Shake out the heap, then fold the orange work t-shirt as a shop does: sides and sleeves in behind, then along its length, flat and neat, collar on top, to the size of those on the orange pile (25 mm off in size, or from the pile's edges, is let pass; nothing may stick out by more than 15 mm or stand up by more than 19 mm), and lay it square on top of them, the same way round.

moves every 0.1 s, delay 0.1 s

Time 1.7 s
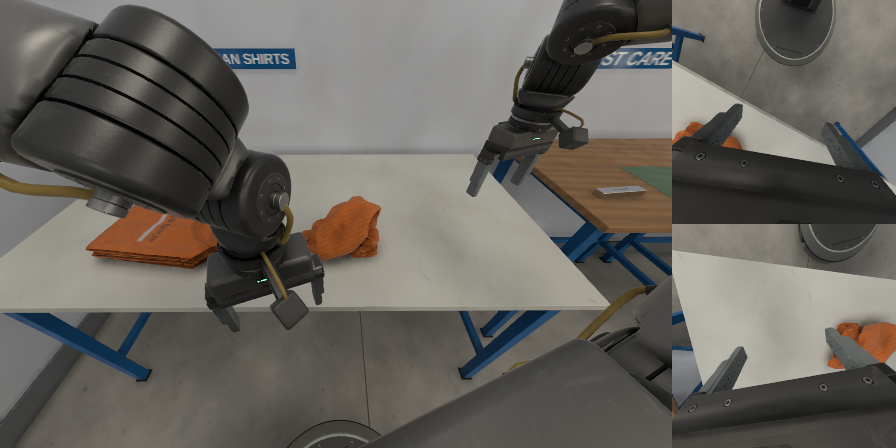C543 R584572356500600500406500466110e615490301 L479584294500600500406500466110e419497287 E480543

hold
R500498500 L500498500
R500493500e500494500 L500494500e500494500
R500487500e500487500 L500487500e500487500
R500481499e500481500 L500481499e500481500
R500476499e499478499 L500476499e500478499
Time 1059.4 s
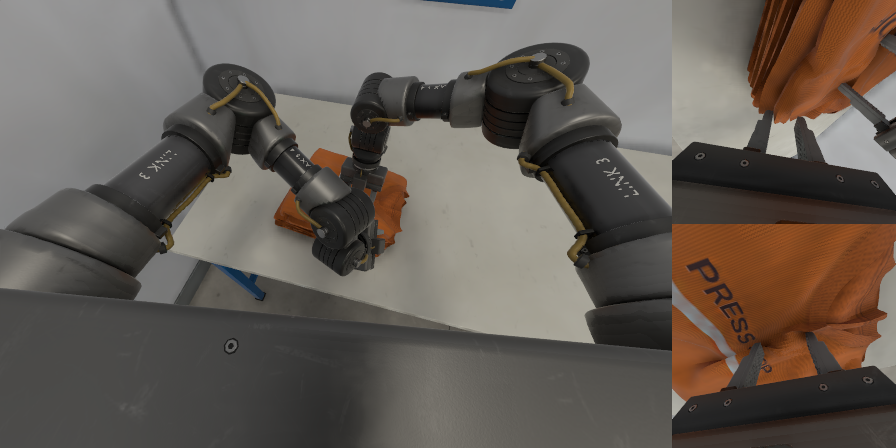C560 R517643351494598483593500464059e566549329 L529639320550573546508443582034e463558336 E505560

L495495488500500500500
L493494488499500500500
L492493489498500501500
L490490490497501503500e513476497
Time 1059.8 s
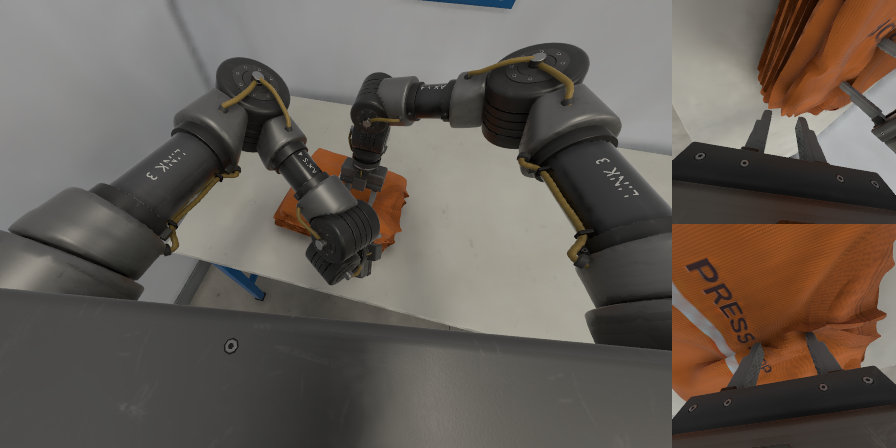C560 R516643351494598483593500464059e566549329 L526637315550574545508444583034e469555334 E505560

L488487491496502504503e508465498
L486485492496502504500e501466499
L484485492495502503500e490475503
L483487495496502503500e481484505
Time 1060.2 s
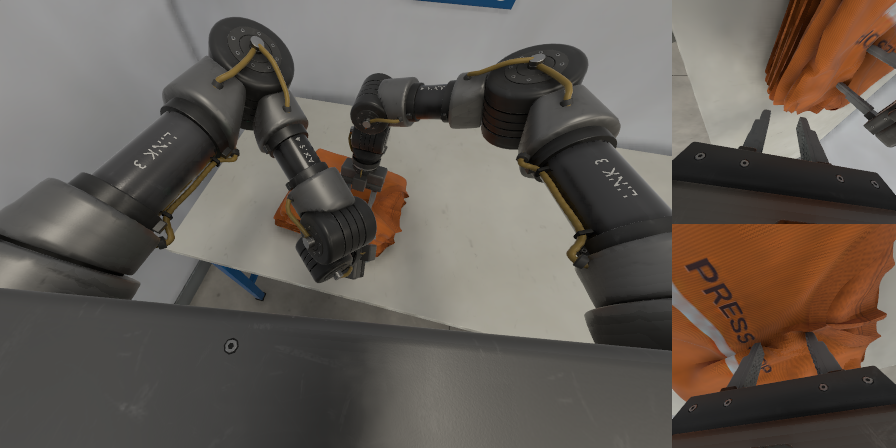C560 R516643351494598483593500464059e565550329 L520631311548578539513449585037e470543334 E505560

L482491498497504502500e473493509
L482492501500507500500e461506513
L481495502503510497500e441526515
L480494505505513494500e416541514
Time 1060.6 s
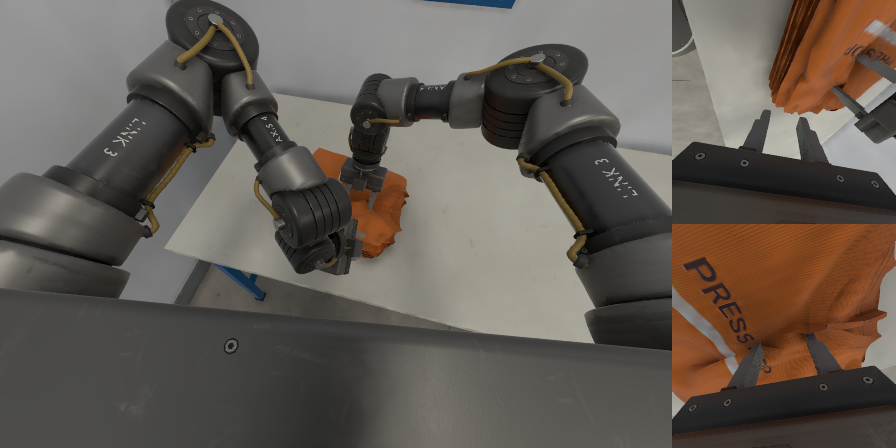C560 R516643351494598483593500464059e565549329 L513628311551579534521450584037e454545339 E505560

L476497505506513494500e395560504
L473498505506512494500e386565488
L472496506506512495503e387550473
L472498505506512495500e393542461
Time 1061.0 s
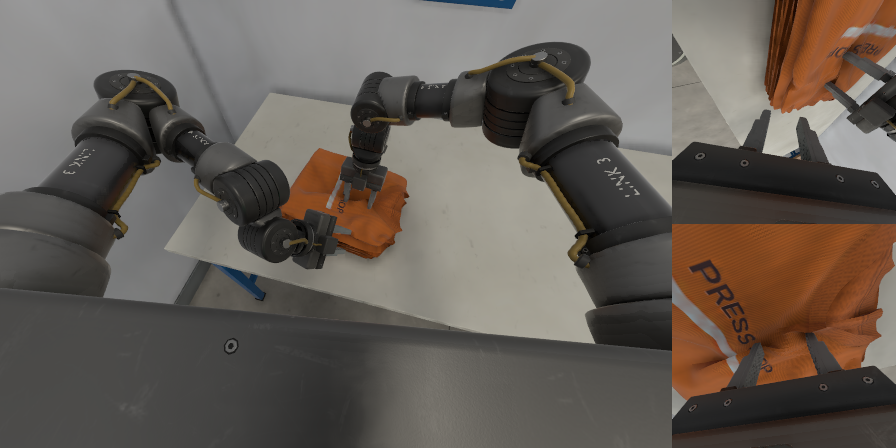C560 R517643351494598483593500464059e566549329 L503627313562572530531442575037e412566335 E505560

L473495507506512494500e403537450
L472496507506513493500e415532442
L471497507506513493500e429520443
L472498507507513493500e443508448
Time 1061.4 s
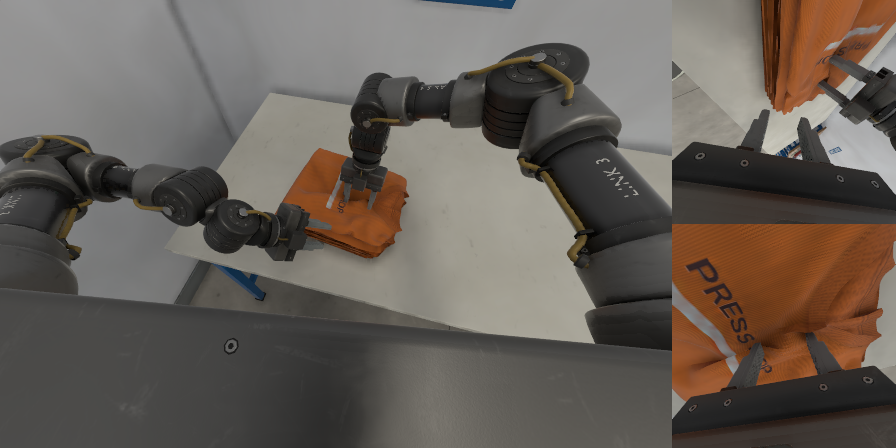C560 R517643351494598483593500464059e566549329 L491625316572565524538433564040e378576315 E505560

L473498508507513493500
L472499509507513493500
L471499510506513494500
L471499512506514494500
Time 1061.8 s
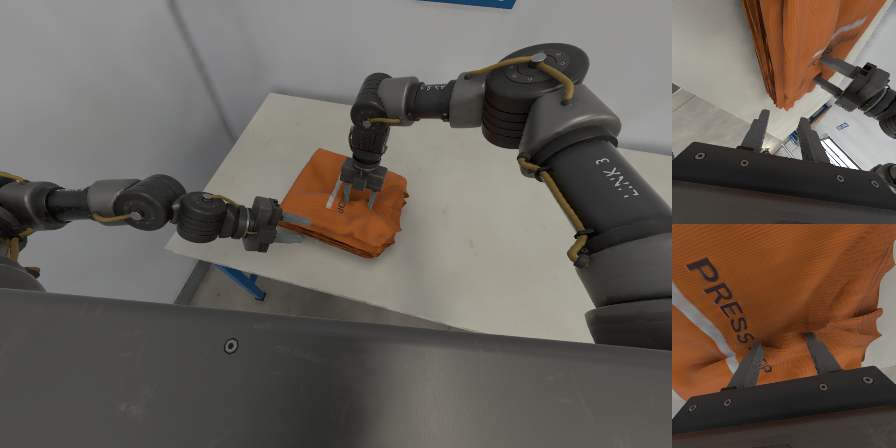C560 R516643351494598483593500464059e566549329 L479625320581556516542424549040e361574298 E505560

L472499513506514494503
L472500514506513494500
L473500515506513494500
L475501515506513495500
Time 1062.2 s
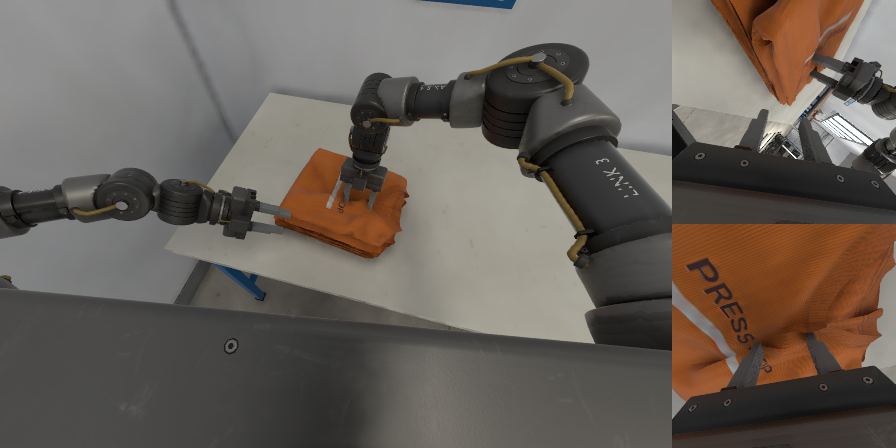C560 R516643351494598483593500464059e566549329 L467624326588548504544417534043e356570291 E505560

L477501514506513495500
L480501514506513494500
L482501514506513494500
L486502515506512495500
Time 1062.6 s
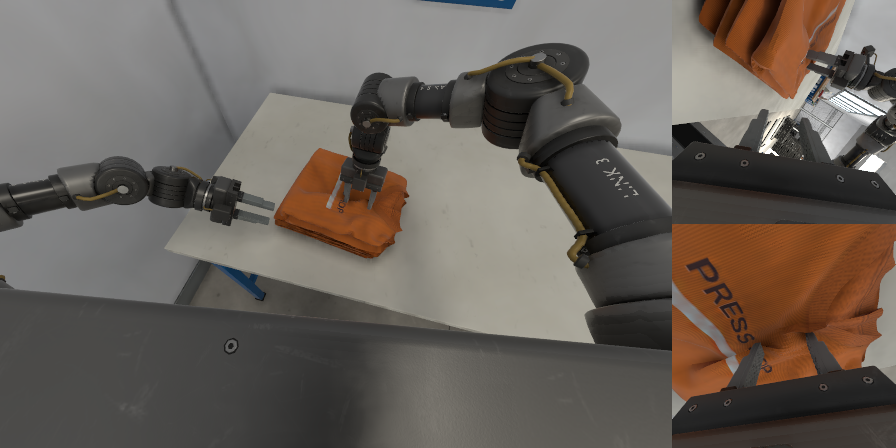C560 R517643351494598483593500464059e566549329 L459625332591541492542411518043e356569292 E505560

L488503516506512495500
L491505518505512495500
L492508520505511496503
L494510523505511496500
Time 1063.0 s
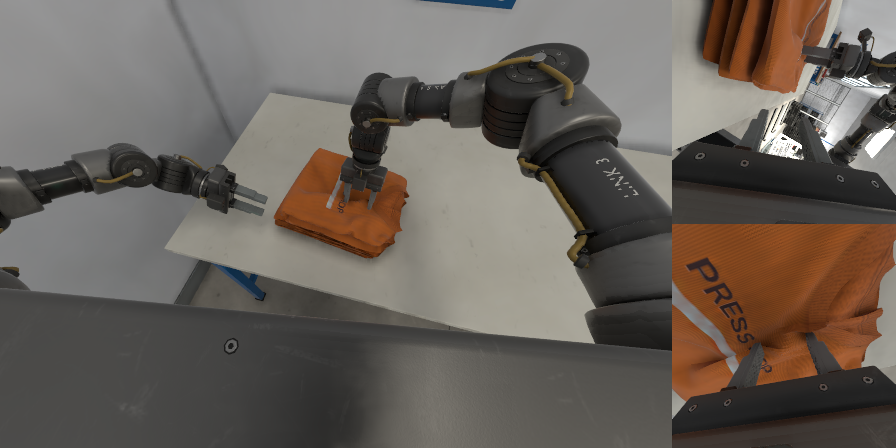C560 R517643351494598483593500464059e566549329 L454627339591535479537407504043e362570300 E505560

L495510523505511495500
L497510523505510496500
L499510520505509497500
L500508516504507497500
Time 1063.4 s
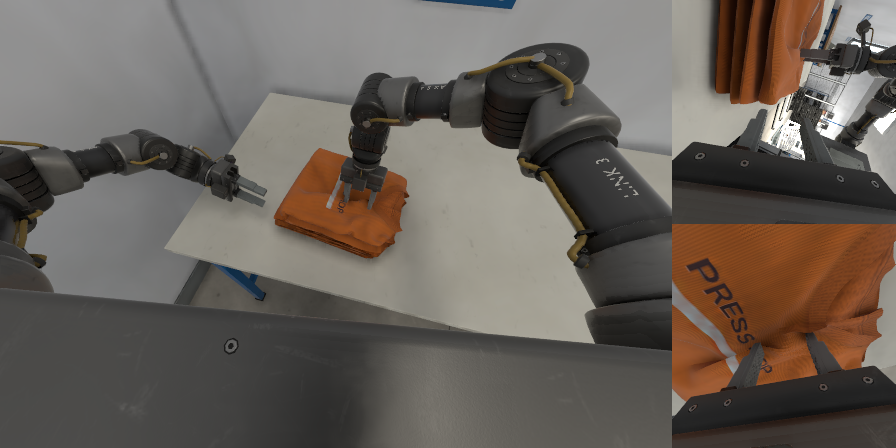C560 R517643351494598483593500464059e566549329 L452631348590532469531405493046e373571312 E505560

L501505511502505498500
L501503506501503499500
hold
hold
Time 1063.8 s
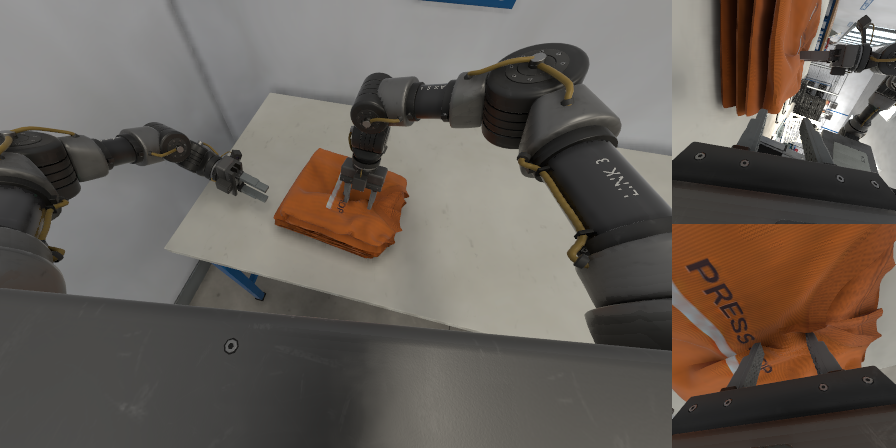C560 R516643351494598483593500464059e566549329 L453633352589530465528405489046e378571318 E505560

L500500500
hold
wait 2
R500497500
R500494500
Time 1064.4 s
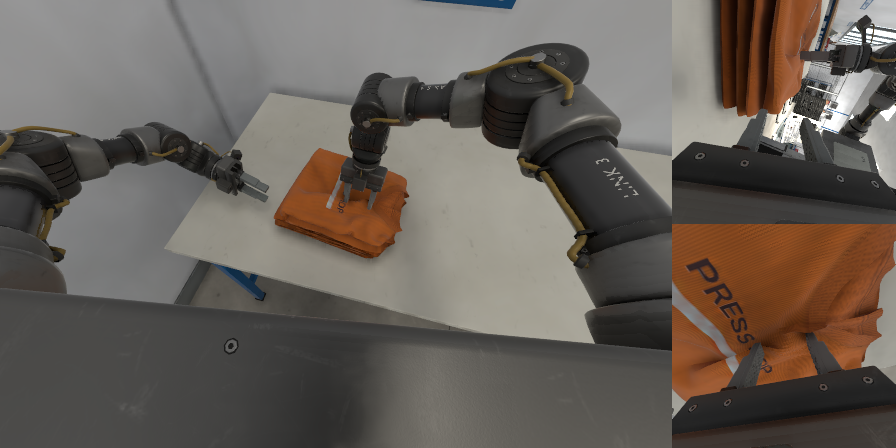C560 R516643351494598483593500464059e566549329 L453633352589530465528405489046e378571318 E505560

R500491500
R500489499
R500486499
R500486499501500500500
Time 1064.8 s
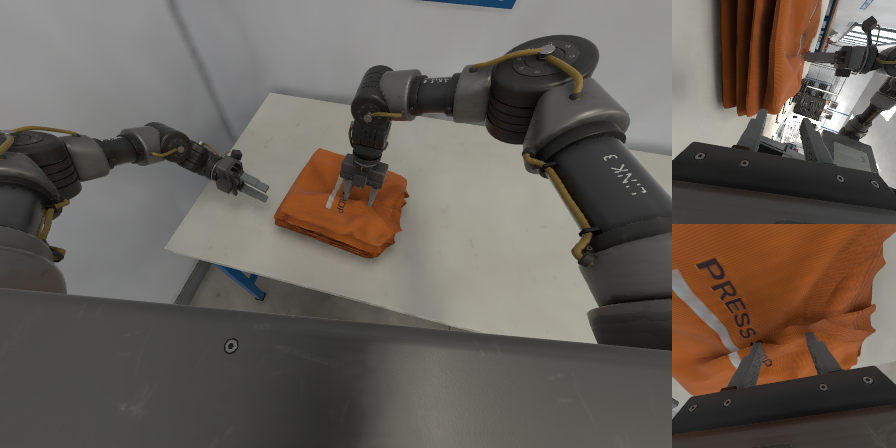C560 R516638351494598483593500463059e567546329 L453633352589530465528405489046e378571318 E505560

R500488498
R500491498
R499494498
R499497497
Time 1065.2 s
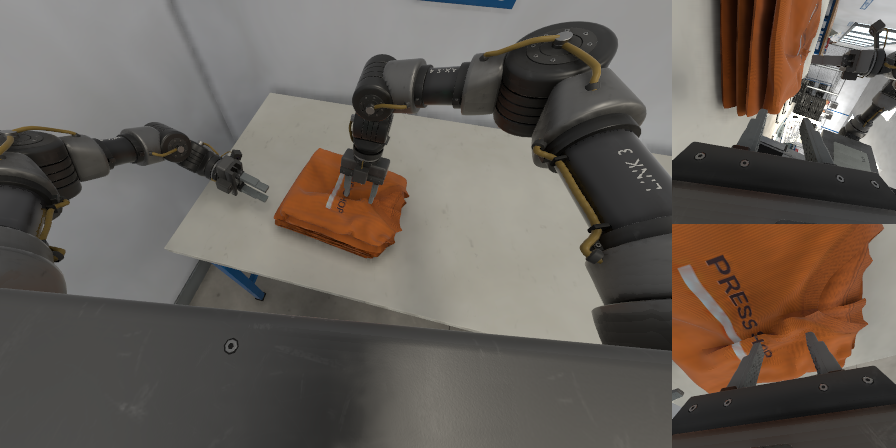C560 R516634350494599484593500463059e568544329 L453633352589530465528405489046e378571318 E505560

R499499495
R498500492
R497500489
R497501487
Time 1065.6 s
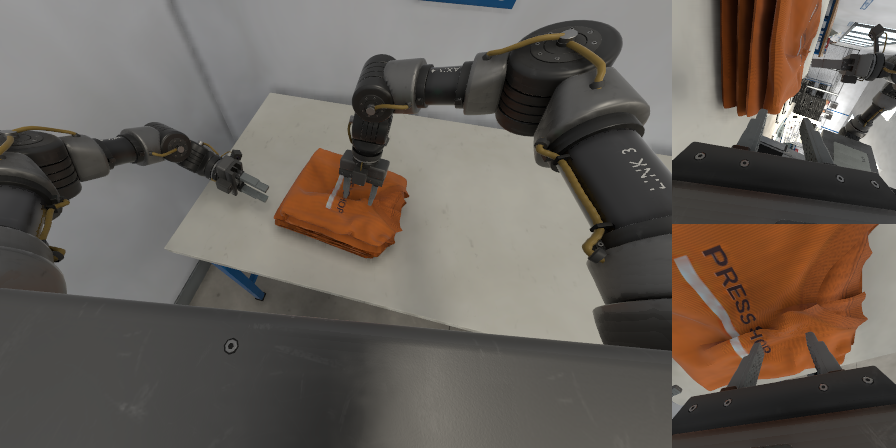C560 R515634347494599484593500463059e569544329 L453633352589530465528405489046e378571318 E505560

R497501487
R497501488
R497500490
R498500493
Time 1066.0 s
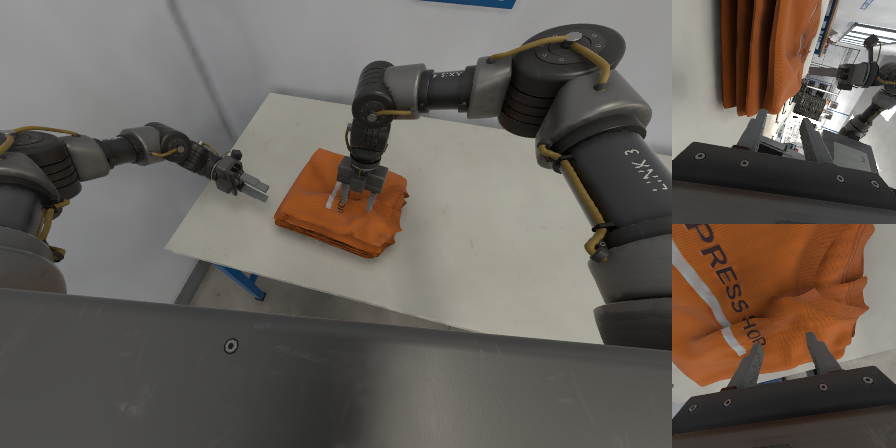C560 R514634342494599484593500463059e570544329 L453633352589530465528405489046e378571318 E505560

R499501496
hold
hold
hold
hold
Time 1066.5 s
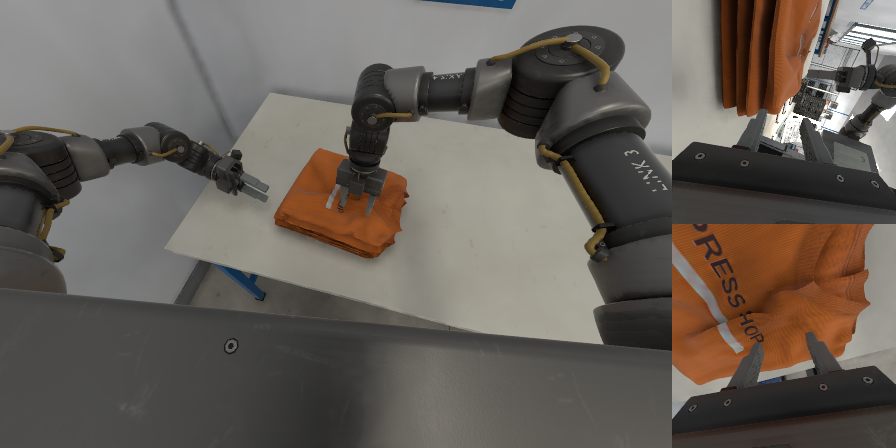C560 R514635341494599484593500463059e570545329 L453633352589530465528405489046e378571318 E505560

R500501500
R500503500
R500505499
R501506499
R501506500
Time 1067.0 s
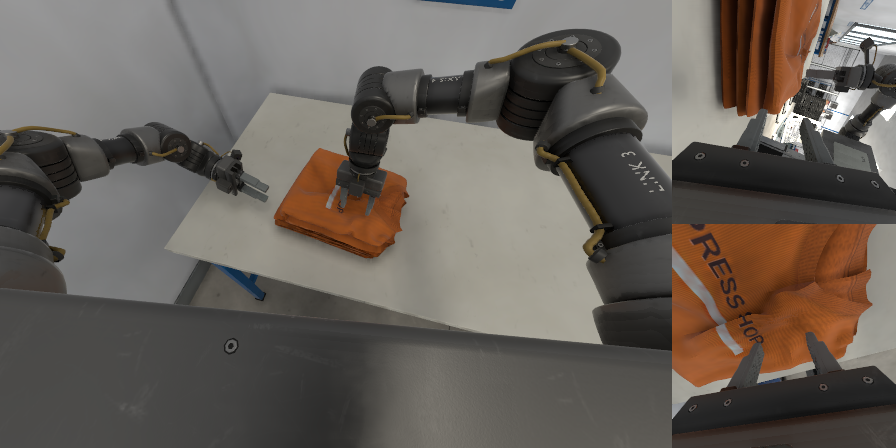C560 R514636341494599484593500464059e570546329 L453633352589530465528405489046e378571318 E505560

R500506500500501500500
R500506500
R500506500
R500506500e498500500
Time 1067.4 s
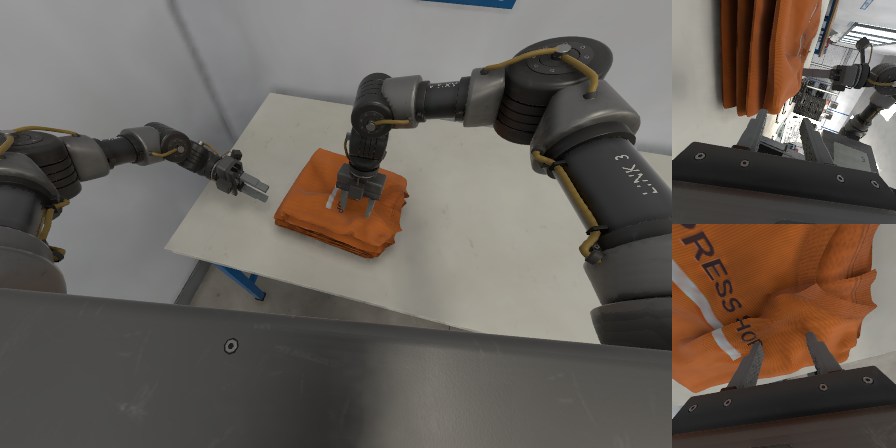C560 R514639341494599484593500463059e570548329 L453633352589530465528405489046e378571318 E505560

R500506499
R500505499
R500506500
R500505500
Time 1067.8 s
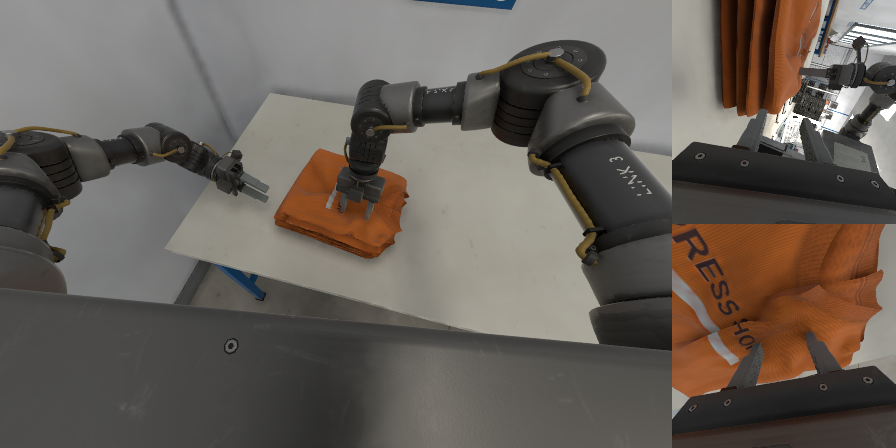C560 R514642341494599484593500463059e569549329 L453633352589530465528405489046e378571318 E505560

R500504500
R500502500
R500501499
hold
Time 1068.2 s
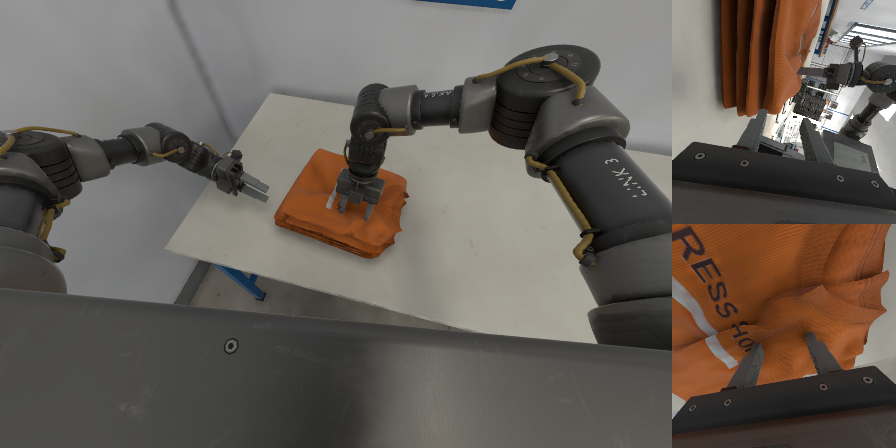C560 R514643341494599484593500463059e569550329 L453633352589530465528405489046e378571318 E505560

R500500498
R499500497
R498501496
R498500495
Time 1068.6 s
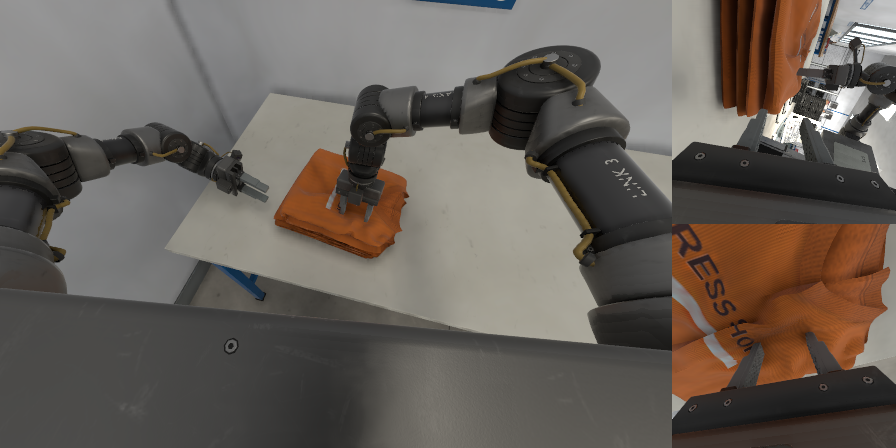C560 R513643340494599484593500463059e569550329 L453633352589530465528405489046e378571318 E505560

R498500494
R498500494
R498500494
R498500495
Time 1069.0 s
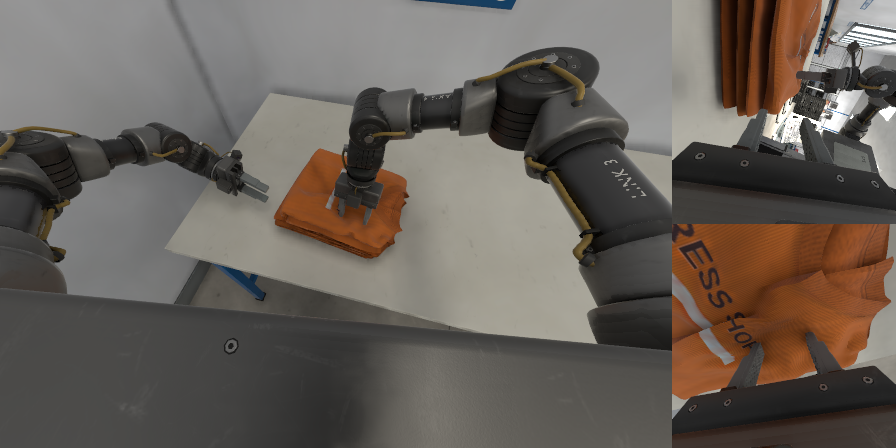C560 R512643338494599484593500463059e569550329 L453633352589530465528405489046e378571318 E505560

R499500497
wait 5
R500500499
R499500498
R499500496
